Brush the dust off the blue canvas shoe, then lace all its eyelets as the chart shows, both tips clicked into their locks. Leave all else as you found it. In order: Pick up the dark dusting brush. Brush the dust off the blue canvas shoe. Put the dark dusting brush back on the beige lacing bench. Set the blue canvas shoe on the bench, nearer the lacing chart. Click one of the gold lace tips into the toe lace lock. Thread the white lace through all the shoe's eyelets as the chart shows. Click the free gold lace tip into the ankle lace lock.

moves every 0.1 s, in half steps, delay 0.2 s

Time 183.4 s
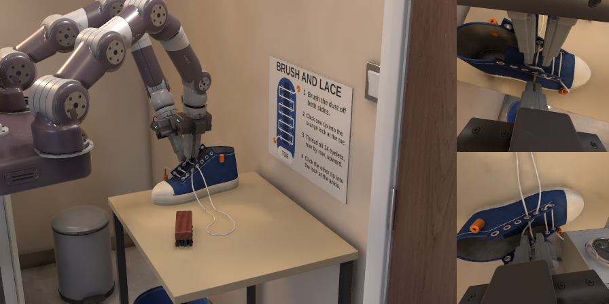C520 R470667690490599511414497449016e447558646 L463675701534583456414508449002e416565709

R484490524514500509500 L479478530503500506500
R484494524517500509500 L477478531503500506500
R484502521518500510500 L479478532503500506500
R484508521520500511500 L480478531504500507500
R486512520518500510500 L480478531504500507500
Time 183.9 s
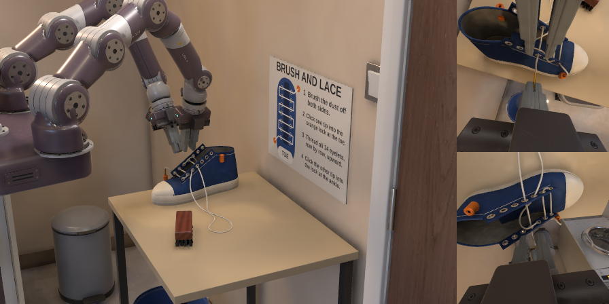C520 R467663696484596522415497448016e447557645 L458671709531586459415506448002e412561712

R490518515514500509500 L479478530503500506500
R493522510510500507500 L483482523501502504500
R496524504 L491492511
R497522500 L499498501501500501500
hold
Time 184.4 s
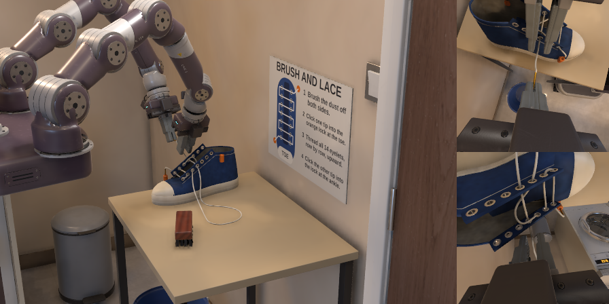C520 R464668701475591534415497447016e450562646 L453665717527588461414503449002e407557715

R499500499501500499500 L499498496
hold
hold
hold
R500498497500500500484
